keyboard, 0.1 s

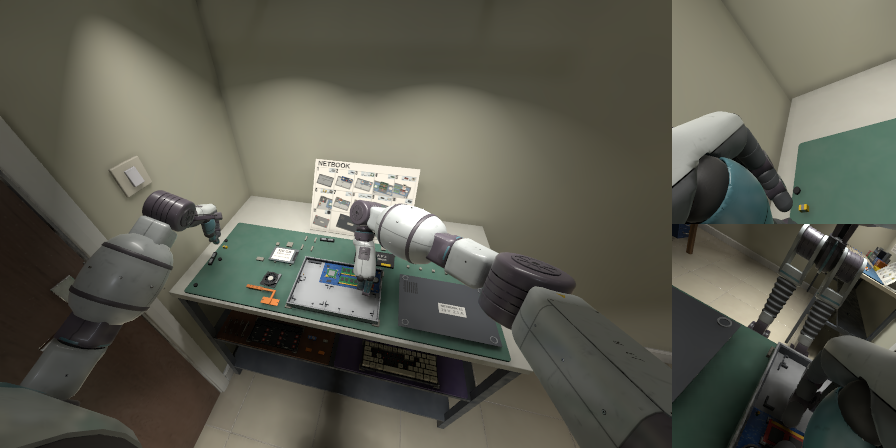R 104 701 485, 6 100 -4, -24 -2 -97, 6, tips 24 38 134, 27 74 135, 9 55 79. L -408 573 599, -2 100 7, 22 8 -97, 2, tips 22 -42 153, 24 -74 155, 9 -55 92. Base. Head 13 41. Camera 722, 0 65 76, 100 0 0

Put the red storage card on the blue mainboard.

R> f1 x6 L> x1
